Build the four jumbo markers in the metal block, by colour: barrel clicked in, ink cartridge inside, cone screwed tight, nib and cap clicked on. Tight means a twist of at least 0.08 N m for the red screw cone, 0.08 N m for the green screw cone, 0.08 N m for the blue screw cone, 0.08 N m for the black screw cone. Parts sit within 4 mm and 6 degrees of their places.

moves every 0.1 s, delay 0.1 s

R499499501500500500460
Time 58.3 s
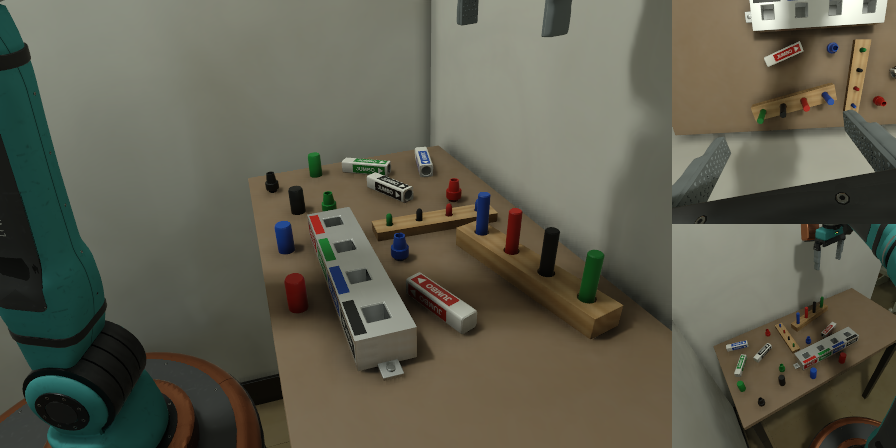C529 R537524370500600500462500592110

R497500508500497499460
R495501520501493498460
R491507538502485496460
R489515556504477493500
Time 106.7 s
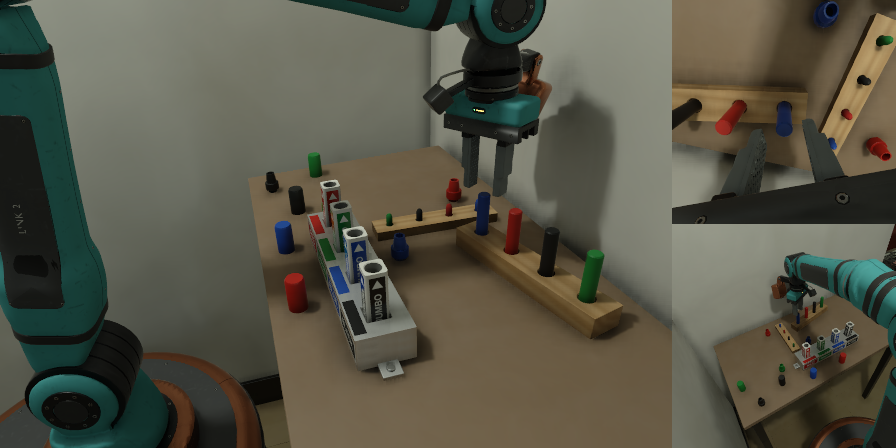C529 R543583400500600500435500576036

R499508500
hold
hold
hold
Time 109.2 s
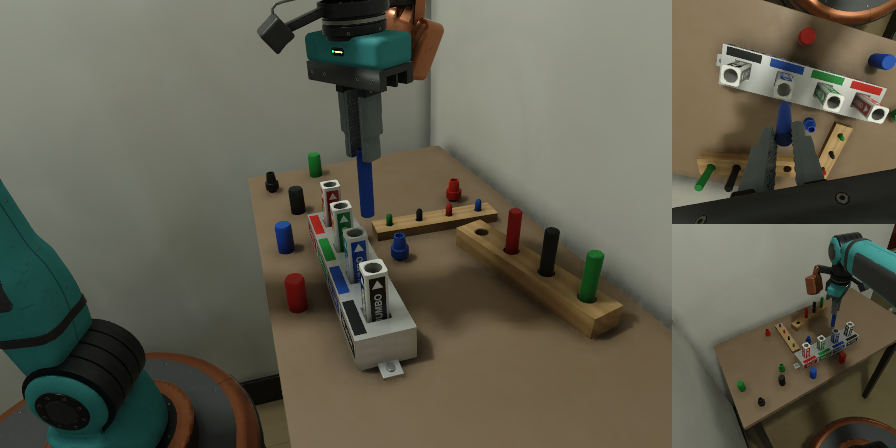C529 R499556375500600500435500576016

hold
hold
R498499499
hold
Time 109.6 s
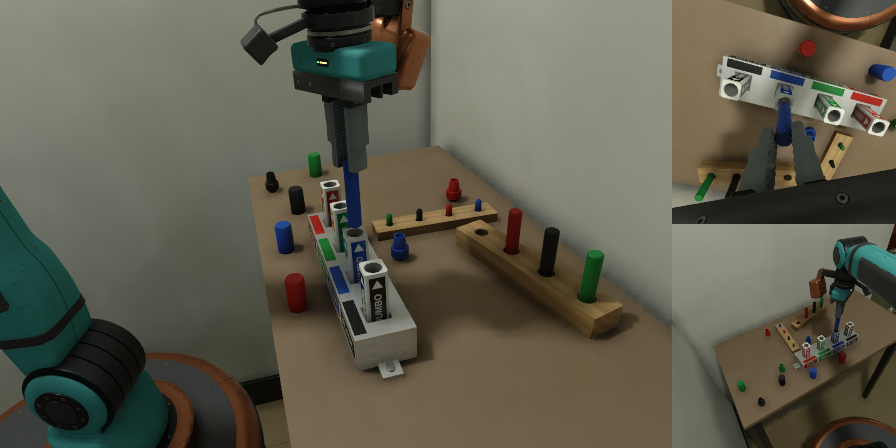C529 R497557374500600500435500576016

hold
R498502499
R498505498
R498509498
R498513499
R499521500
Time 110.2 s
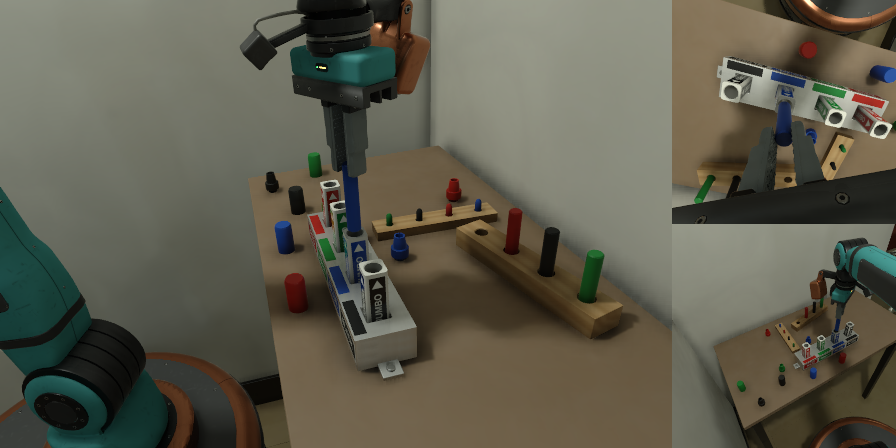C529 R497559373500600500435500576016

R499528501
R500534501
R499537500
R499533500
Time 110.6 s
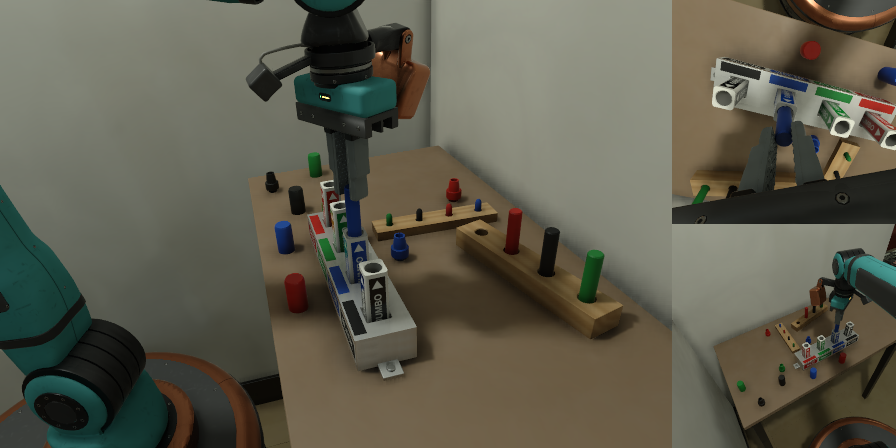C529 R497569374500600500435500576016

R499527500
R499517500
R499510500
hold
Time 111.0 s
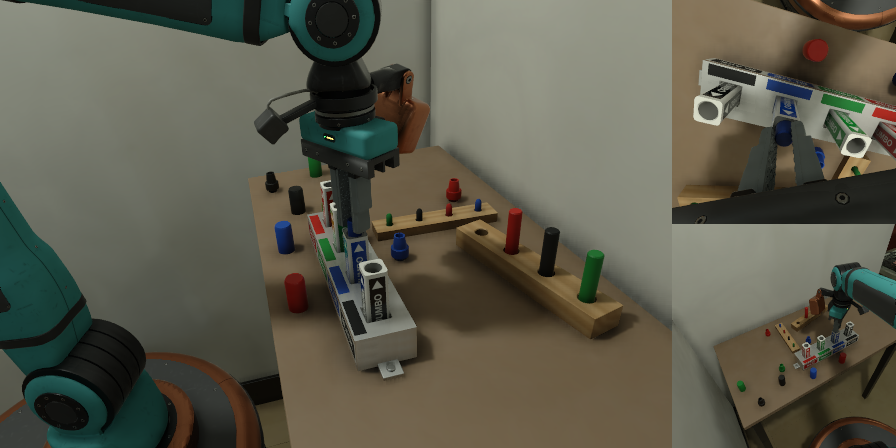C529 R497577374500600500435500576016

hold
hold
hold
R499499500500500499512
hold
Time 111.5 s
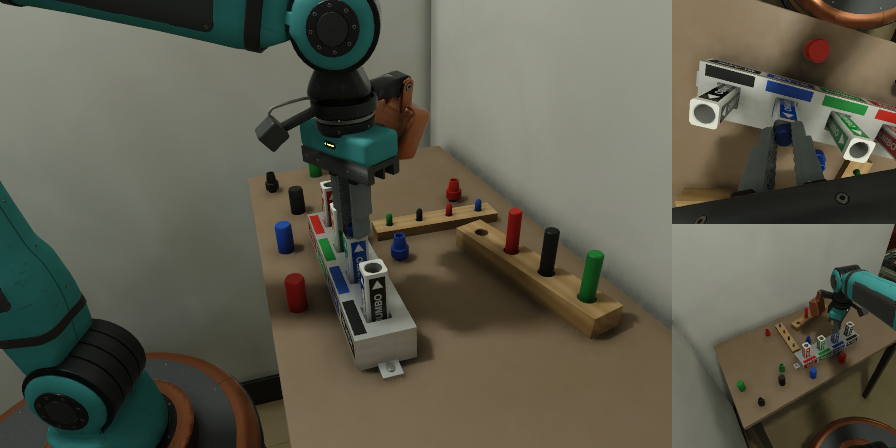C529 R497578374500600500435500576016

hold
R499499500500500500500
R500498500
R502491500
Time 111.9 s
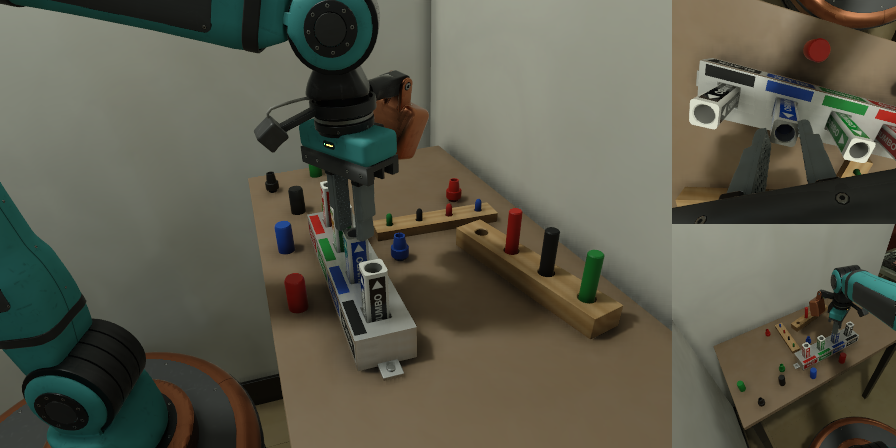C529 R497578374500600500435500576028

R509485500500498500508
R527484500500494500500
R548487500500489500500
R563493500500485500500
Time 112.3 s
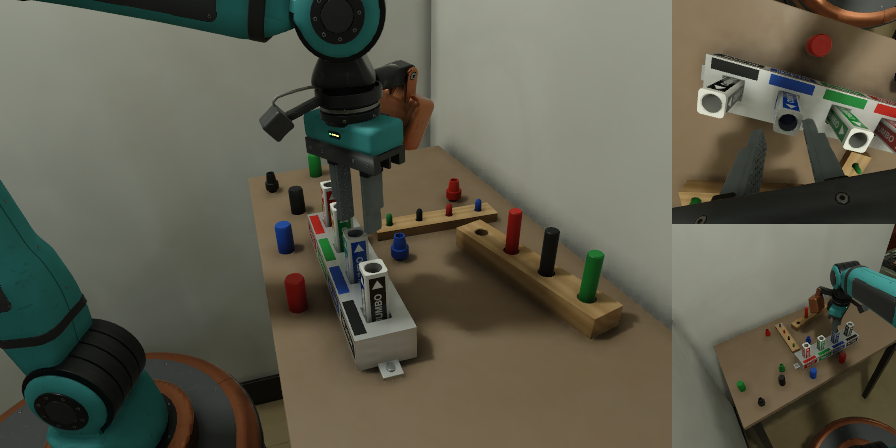C529 R500575374500600500433501574036

R569496499500482500500
R570499499500480500500
R570501499500479500500
R570503500500479500500
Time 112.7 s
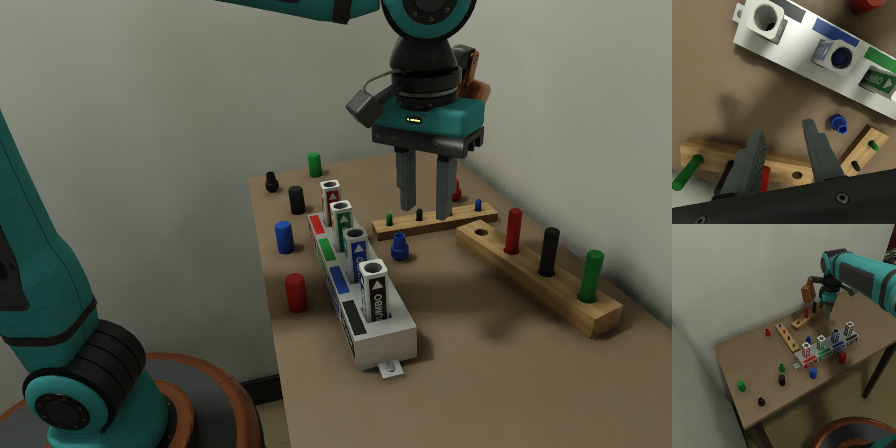C529 R521573373500600500421500561036

R569504500500480499500
R564506500500483499500
R556508500500486499500
R542510500500490499500
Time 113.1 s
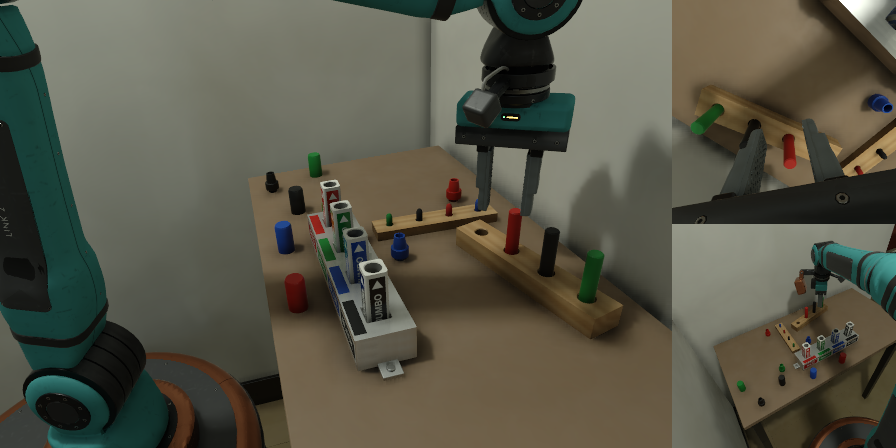C529 R544575373500600500409500542036

R528510501500493499500
R515507501
hold
hold
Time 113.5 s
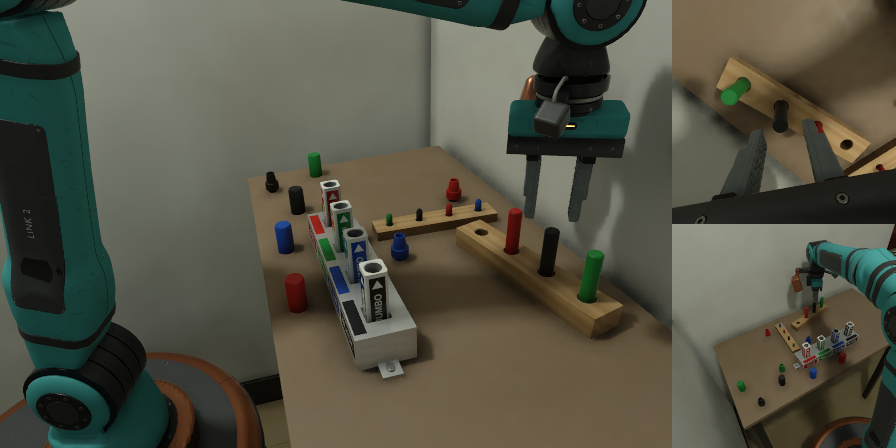C529 R556578373500600500406500533036

R499499500500500500500
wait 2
R499508500
R499517500
R499520500
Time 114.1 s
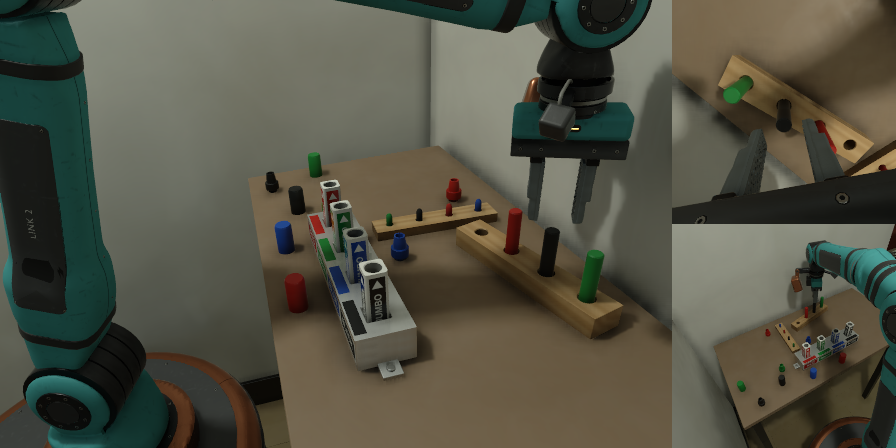C529 R556579373500600500405500532036

R499515500
hold
R499503500
hold
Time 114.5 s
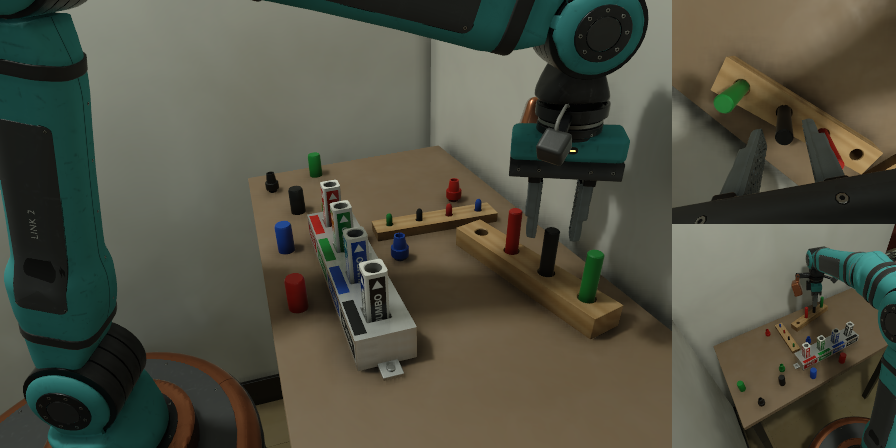C529 R556585373500600500405500532036

hold
R499498501500500500478
hold
hold
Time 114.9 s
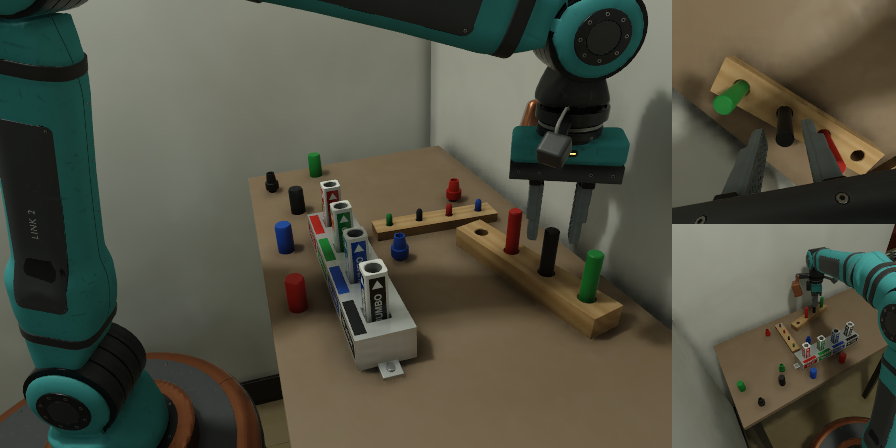C529 R556585373500600500405500532024

hold
R499494500
R499486500
R496472499
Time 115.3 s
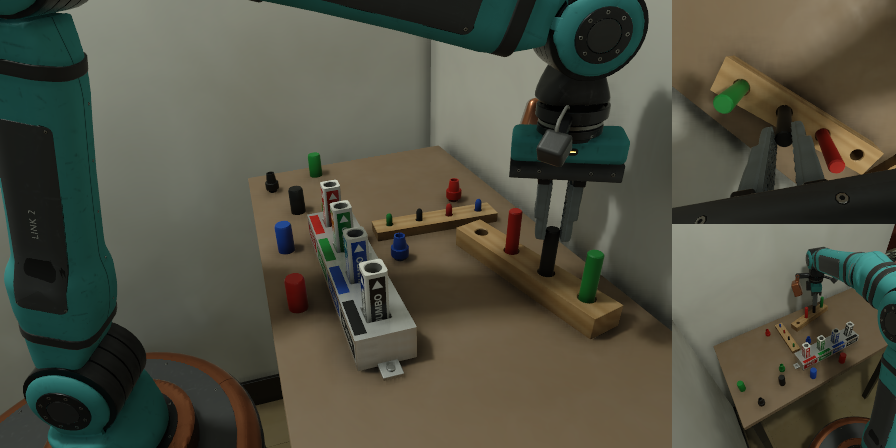C529 R557584373500600500405500532016

R491457498
R480448495
R465447490
R450454485
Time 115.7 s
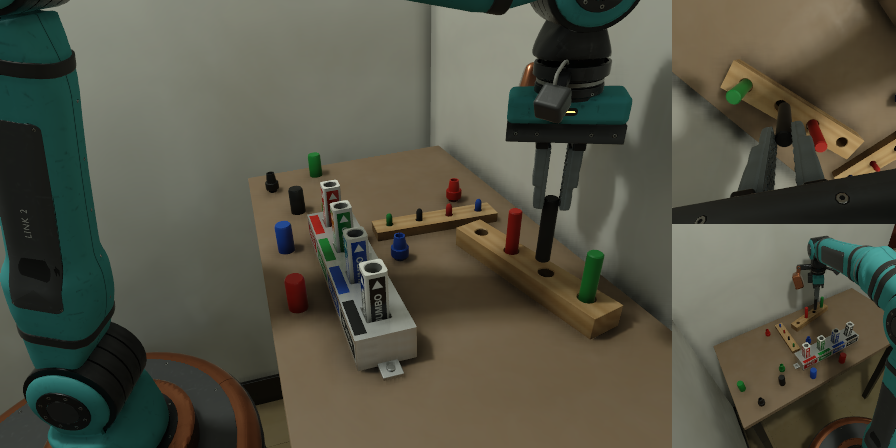C529 R552570371500600500405500532016

R440461482
R434469480
R431476479
R429481479
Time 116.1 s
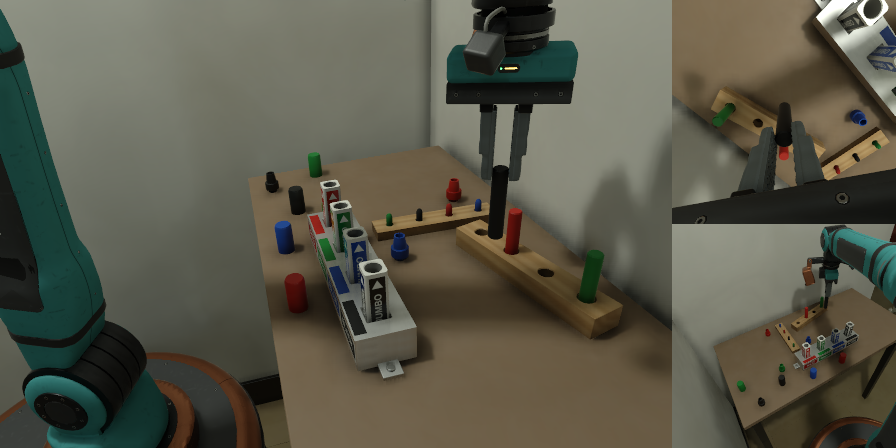C529 R532559365500600500405500532016

R429485478
R433490480
R441495482
R453501486
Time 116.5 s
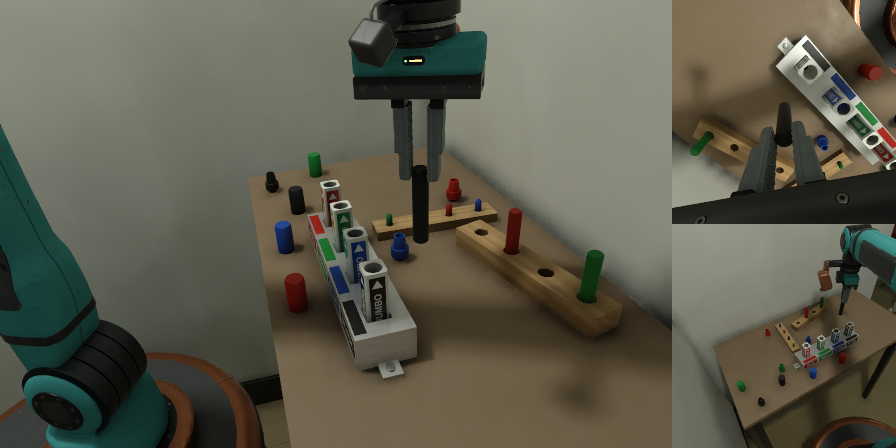C529 R512555359501600500405500532016

R467505490
R480506494
hold
R495501499
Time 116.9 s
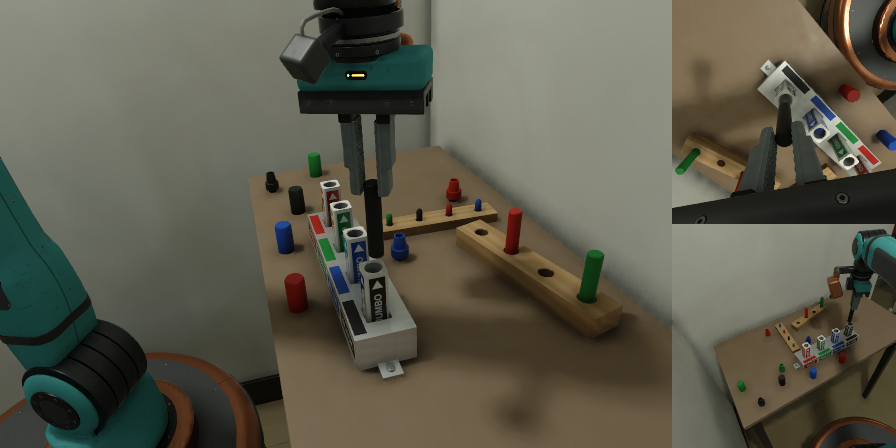C529 R502557356500600500405500532016

hold
R498499500
hold
R499500500
R499502499
R499505498
